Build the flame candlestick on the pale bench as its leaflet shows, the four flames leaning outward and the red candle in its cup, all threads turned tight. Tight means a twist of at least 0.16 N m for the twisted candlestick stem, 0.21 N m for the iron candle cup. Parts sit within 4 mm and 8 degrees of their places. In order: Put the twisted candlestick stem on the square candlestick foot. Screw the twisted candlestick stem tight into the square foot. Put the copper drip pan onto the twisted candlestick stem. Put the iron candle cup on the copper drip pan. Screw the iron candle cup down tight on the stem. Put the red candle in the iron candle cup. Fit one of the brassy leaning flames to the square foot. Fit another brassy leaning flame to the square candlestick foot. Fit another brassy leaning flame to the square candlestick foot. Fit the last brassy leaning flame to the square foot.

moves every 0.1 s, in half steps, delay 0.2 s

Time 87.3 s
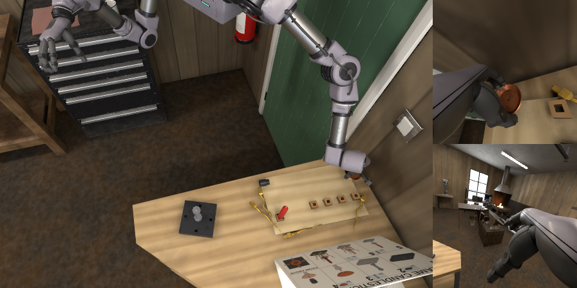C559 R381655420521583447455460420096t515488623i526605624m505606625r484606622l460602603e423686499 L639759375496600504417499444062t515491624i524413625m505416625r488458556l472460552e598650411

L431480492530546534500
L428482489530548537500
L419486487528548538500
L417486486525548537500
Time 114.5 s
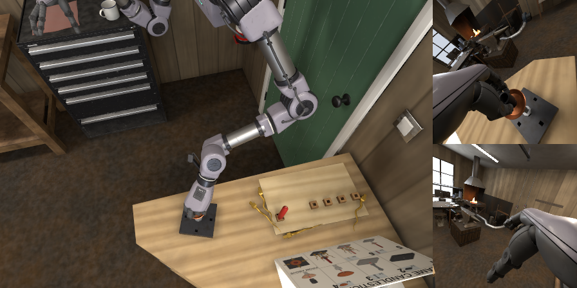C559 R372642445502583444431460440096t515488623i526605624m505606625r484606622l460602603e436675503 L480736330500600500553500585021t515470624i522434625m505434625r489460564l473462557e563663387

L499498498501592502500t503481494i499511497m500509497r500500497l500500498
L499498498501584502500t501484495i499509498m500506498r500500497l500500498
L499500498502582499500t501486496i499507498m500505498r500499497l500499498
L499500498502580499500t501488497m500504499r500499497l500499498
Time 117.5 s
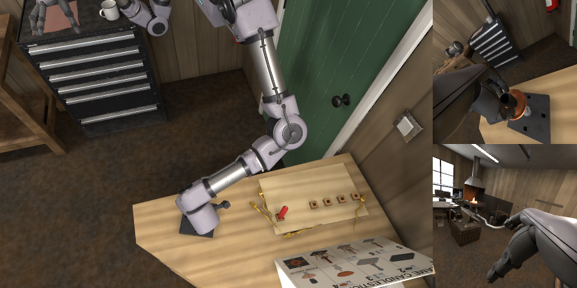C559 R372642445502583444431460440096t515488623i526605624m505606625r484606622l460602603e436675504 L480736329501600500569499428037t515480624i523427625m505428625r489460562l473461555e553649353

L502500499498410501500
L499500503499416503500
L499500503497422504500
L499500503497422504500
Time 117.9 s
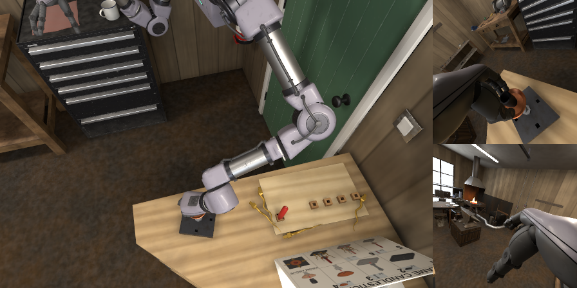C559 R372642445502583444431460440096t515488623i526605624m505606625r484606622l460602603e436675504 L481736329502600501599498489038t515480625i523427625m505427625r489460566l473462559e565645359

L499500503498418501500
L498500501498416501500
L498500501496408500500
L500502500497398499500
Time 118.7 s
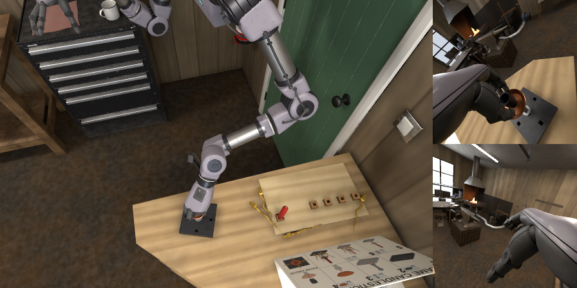C559 R372642444502583444431460440096t515488623i526605624m505606625r484606622l460602603e437675503 L481736329500600501534499594038t515480625i523427625m505427625r489460566l473462559e556669393

L498500501499392498500
L498500501500396496500
L500498500500396496500
L500498500498408496500
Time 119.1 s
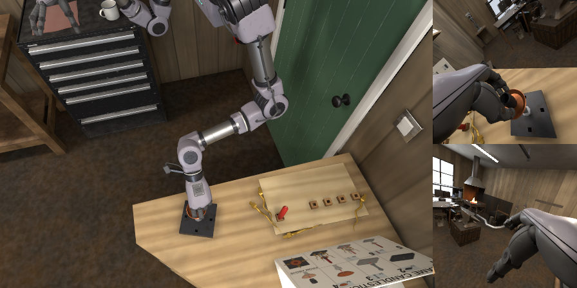C559 R372642445501583444431460440096t515488623i526605624m505606625r484606622l460602603e437675503 L480736329498600501457499590038t515480625i523427625m505427625r489460566l473462559e535678397

L500498500498448496500
L501500502501482497500
hold
hold
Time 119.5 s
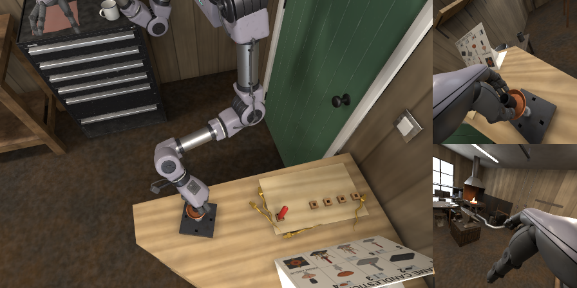C559 R372642444501583444431460440096t515488623i526605624m505606625r484606622l460602603e437675503 L480735329500600499418500557038t515480625i523427625m505427625r489460566l473462559e525679393

Lt500496500i500503500m500502501
Lt500494500i500505500m500504501
Lt500494500i500505500m500505500
Lt500494500i500505500m500506500
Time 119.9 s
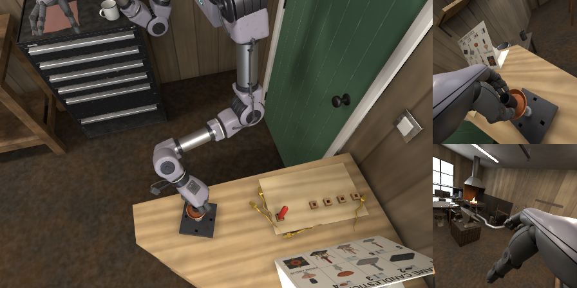C559 R372642445502583444431460440096t515488623i526605624m505606625r484606622l460602603e436675503 L481735329500600500417500556034t515478625i523429625m505428626r489460566l473462559e524679393

Lt501493498i500503499m500504498
Lt502481494i499509497m500509496r500500498l500500498
L500500500500514500500t502476492i499511497m500510496r500500497
L499500498500552500500t502476491i499512496m500510496l500500497
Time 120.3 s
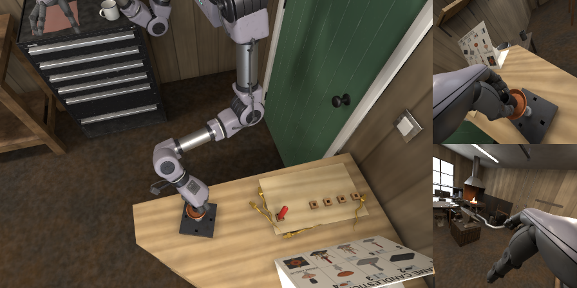C559 R372642445502583444431460440096t515488623i526605624m505606625r484606622l460602603e436675503 L480736329500600500417500556023t515472624i522433625m505435625r489460566l473462559e524679393

L502500499500586500500t503475491i499513496r500500497
L502498499500604500500t503480493i499510497m500508497r500500497l500500498
L501498497501604502500t503479493i499511497l500500498
L501498497499606503500t503478492m500509497r500500497l500500498
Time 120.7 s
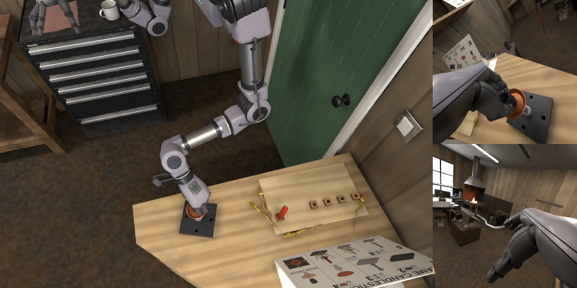C559 R372642445502583444431460440096t515488623i526605624m505606625r484606622l460602603e436675504 L480736330501600501449500586020t515470624i522434625m505436624r489460562l473462556e537678398

L501498497499606503500t502478492m500508497l500499498
L499498498501606502500t502480493i499509497m500507497r500499497l500499498
L499498498501604502500t502482494m500506498l500499498
L499498498502606504500t502483495i499508498l500499498
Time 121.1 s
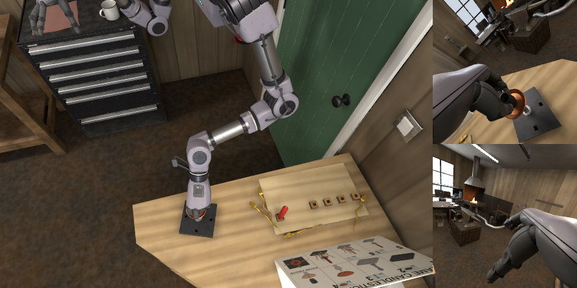C559 R372642445502583444431460440096t515488623i526605624m505606625r484606622l460602603e436675504 L481736330501600500526499596021t515471624i522434625m505436624r489460558l473462554e558668391

L499498498502602504500r500499499
L499498498501592502500l500499499
L497498499501586502500t501483495r500499499
L499498498501582502500
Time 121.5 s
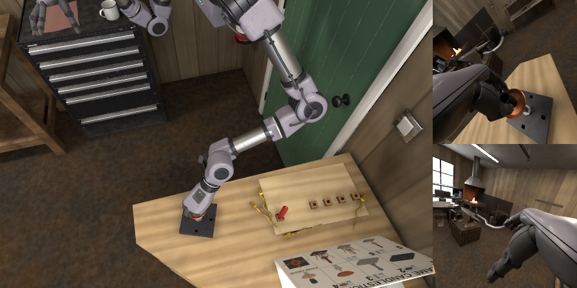C559 R372642444502583444431460440096t515488623i526605624m505606625r484606622l460602603e436675503 L481736329501600500585499552021t515471624i522434625m505436624r488458557l472460551e568654374

L500500500503580501500
L500500500502578499500
L500498500502584499500t501484495m500505498r500499500
L498498501503592501500
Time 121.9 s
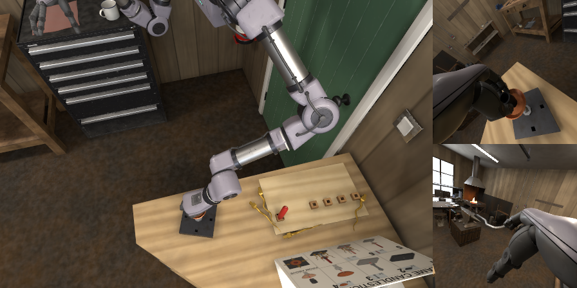C559 R372642444502583444431460440096t515488623i526605624m505606625r484606622l460602603e437675503 L481736329501600499600499494021t515471624i522434625m505436624r488458556l472460551e564645358

L498498501504600500500m500506498
L498498501504604498500t501483495
L498498501502606499500
L498498501502606499500
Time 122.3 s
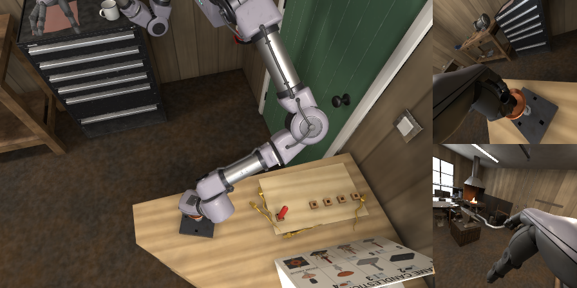C559 R372642444501583444431460440096t515488623i526605624m505606625r484606622l460602603e437675503 L481736329500600499573499432021t515471624i522434625m505435624r488457556l472460551e551651353

L498498501501606497500
L499498503501604497500
L499498503503576496500
L499496503503534496500
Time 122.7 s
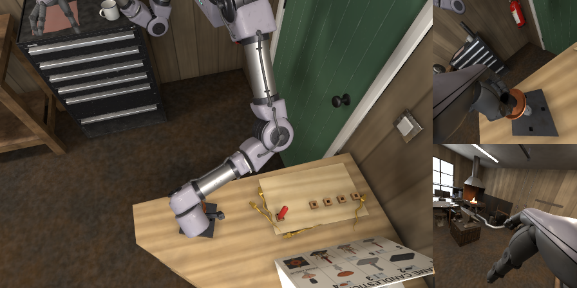C559 R372642444501583444431460440096t515488623i526605624m505606625r484606622l460602603e437675503 L480736329499600499504499400021t515471624i522434625m505435624r488457556l472460551e531663358

hold
Lt501484495m500505498
Lt501486496i500507498
Lt501493498i500503499m500502499
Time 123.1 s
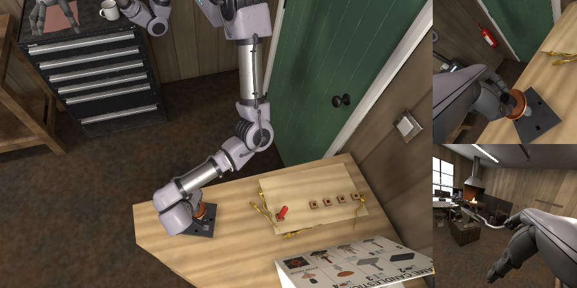C559 R372642444502583444431460440096t515488623i526605624m505606625r484606622l460602603e436675503 L480736329500600500480500402021t515471624i522434625m505436624r488457556l472460551e526665359

L500498500t501500500i500499500m500499500
Lt500501500
L500498500500498500500i500499500m500499500
L500500500499468498500i500499500m500499500
L500500500499426498500t500501500i500498500m500498500
L502500499500404500500t500506500i501494500m500494500r500501502l500501501
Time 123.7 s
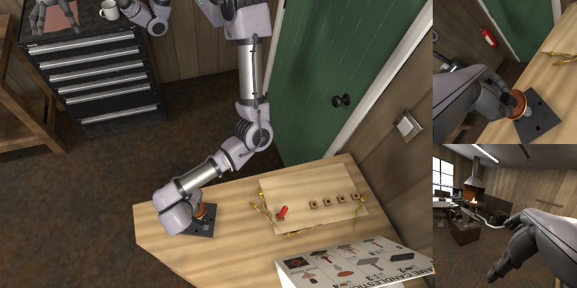C559 R372642445502583444431460440096t515488623i526605624m505606625r484606622l460602603e436675503 L480736329500600500483500401025t515474624i522433625m505434625r488457556l472460551e528664358

L503498501501396502500r500501505l500501504
L500498500499396503500i500497500r500501505l500501504
L500500500499396503500m500498501r500501505l500501505
L500500500501396502500r500501505l500501504
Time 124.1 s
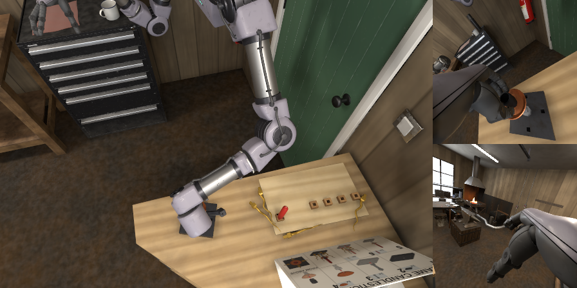C559 R372642445502583444431460440096t515488623i526605624m505606625r484606622l460602603e436675504 L480736329501600500551499414036t515479624i523427625m505429625r488458559l473461554e548653354

L501500502501402502500r500502504l500501504
L501500502499410503500r500501503
L501500502499418503500
L498500501499420503500
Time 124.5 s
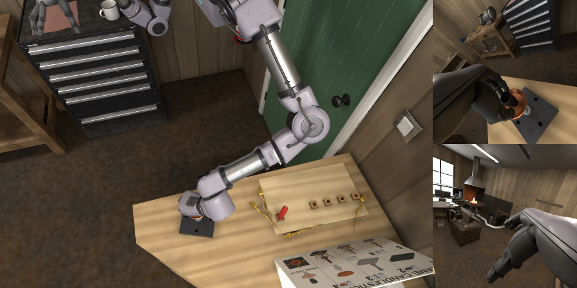C559 R372642444502582443431460440096t515488623i526605624m505606625r484606622l460602603e436675504 L481736329502600500596498471037t515479624i523427625m505427626r489460565l473462559e563644356

L496500502497422504500
L497500504496422502500
L499500503498418501500
L500500500498408501500
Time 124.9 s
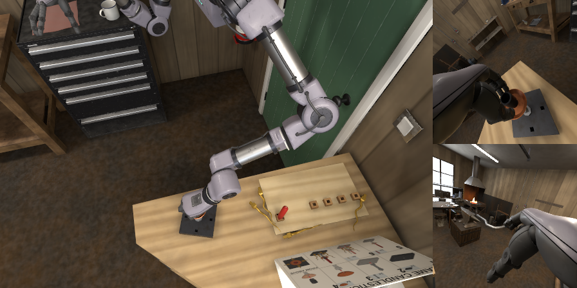C559 R372642445502583444431460440096t515488623i526605624m505606625r484606622l460602603e436675504 L480735329500600501596499529037t515479624i523427625m505427626r489460566l473462560e568652371

L500502500497400499500
L498500501497396499500
L498500501497396499500
L498500501497396499500
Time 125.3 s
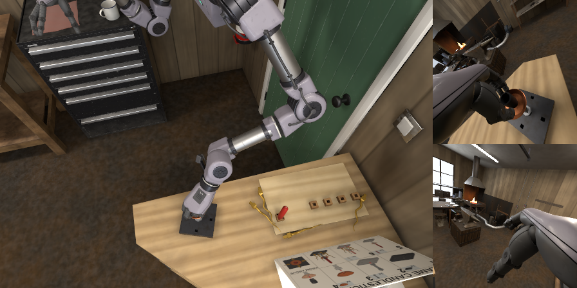C559 R372642445502583444431460440096t515488623i526605624m505606625r484606622l460602603e437675503 L481736329500600501555499584037t515479624i523427625m505427626r489460566l473462560e561665388

L498500501497396499500
L498500501499394498500
L500500500499394498500
L497500499501396497500
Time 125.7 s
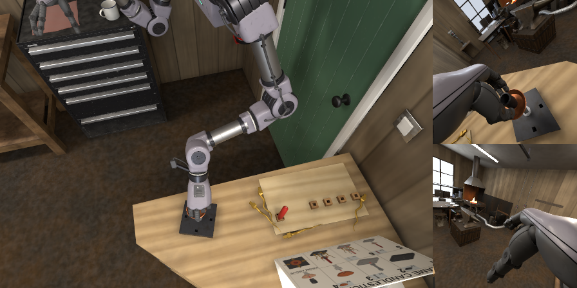C559 R372642445501583444431460440096t515488623i526605624m505606625r484606622l460602603e437675503 L481736329499600501480499598037t515479624i523427625m505427626r489460566l473462560e542676397

L498500501501408497500
L498498501500448496500
hold
hold
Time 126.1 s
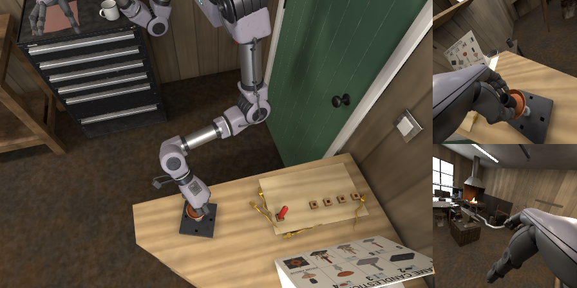C559 R372642444501583444431460440096t515488623i526605624m505606625r484606622l460602603e437675503 L480735329499600500423499563037t515479624i523427625m505427626r489460566l473462560e526679394

hold
Lt500498500i500502500m500503500
Lt500495500i500504500m500506500
Li500504500
Lt500496500i500504500m500506500
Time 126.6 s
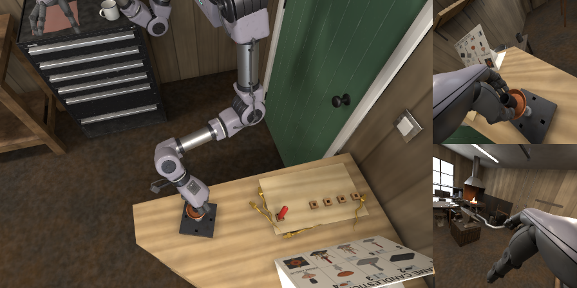C559 R372642445502583444431460440096t515488623i526605624m505606625r484606622l460602603e436675503 L480736329500600500421500561035t515479624i523428625m505429626r489460566l473462560e525679394

Lt500496500i500504500
Lt500496500i500504500
Lt501491498i500503499m500505498r500500499l500500499
Lt502480494i499508498m500510496r500500497l500500497
